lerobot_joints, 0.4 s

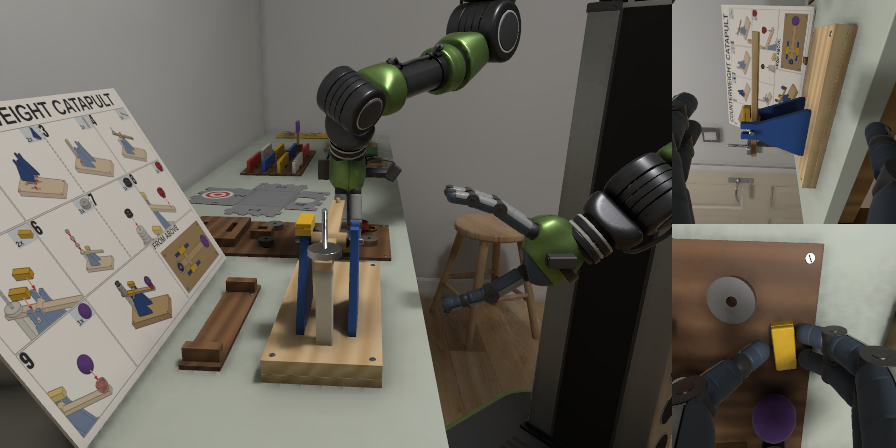R joints -8 -4 83 -27 -103 -50, 392 -222 784, 4 5 -100, 55 83 7, 22, tips 0 -20 145, 12 18 147, -12 19 147. L joints -26 -23 81 42 -15 -50, 394 7 838, 76 -64 -4, -3 2 -100, 126, tips 0 75 145, 12 -74 147, -12 -74 147. Torso joints 746. Base. Camera 868 399 1069, -56 -77 -31, -81 59 0
{"right_j1.pos": -7.5, "right_j2.pos": -3.6, "right_j3.pos": 83.0, "right_j4.pos": -27.3, "right_j5.pos": -103.3, "right_j6.pos": -49.5, "right_grip.pos": 17, "right_thumb_x.pos": 0.0, "right_thumb_y.pos": -20.2, "right_thumb_z.pos": 145.4, "right_index_x.pos": 11.5, "right_index_y.pos": 18.4, "right_index_z.pos": 146.9, "right_middle_x.pos": -11.5, "right_middle_y.pos": 18.6, "right_middle_z.pos": 146.7, "left_j1.pos": -26.4, "left_j2.pos": -22.8, "left_j3.pos": 81.3, "left_j4.pos": 41.8, "left_j5.pos": -15.2, "left_j6.pos": -50.0, "left_grip.pos": 100, "left_thumb_x.pos": 0.0, "left_thumb_y.pos": 75.1, "left_thumb_z.pos": 145.5, "left_index_x.pos": 11.5, "left_index_y.pos": -74.1, "left_index_z.pos": 146.5, "left_middle_x.pos": -11.5, "left_middle_y.pos": -74.1, "left_middle_z.pos": 146.5, "t1.pos": 746.3, "forward.pos": 0.0, "left.pos": 0.0, "turn_left.pos": 0.0}

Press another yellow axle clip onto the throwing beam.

{"right_j1.pos": -7.5, "right_j2.pos": -3.6, "right_j3.pos": 82.9, "right_j4.pos": -27.2, "right_j5.pos": -103.1, "right_j6.pos": -49.5, "right_grip.pos": 0, "right_thumb_x.pos": 0.0, "right_thumb_y.pos": -18.4, "right_thumb_z.pos": 145.4, "right_index_x.pos": 11.5, "right_index_y.pos": 13.7, "right_index_z.pos": 147.1, "right_middle_x.pos": -11.5, "right_middle_y.pos": 11.9, "right_middle_z.pos": 146.8, "left_j1.pos": -26.4, "left_j2.pos": -22.8, "left_j3.pos": 81.4, "left_j4.pos": 41.9, "left_j5.pos": -15.3, "left_j6.pos": -50.1, "left_grip.pos": 100, "left_thumb_x.pos": 0.0, "left_thumb_y.pos": 75.2, "left_thumb_z.pos": 145.4, "left_index_x.pos": 11.5, "left_index_y.pos": -74.1, "left_index_z.pos": 146.5, "left_middle_x.pos": -11.5, "left_middle_y.pos": -74.1, "left_middle_z.pos": 146.5, "t1.pos": 746.1, "forward.pos": -0.1, "left.pos": 0.0, "turn_left.pos": 0.0}
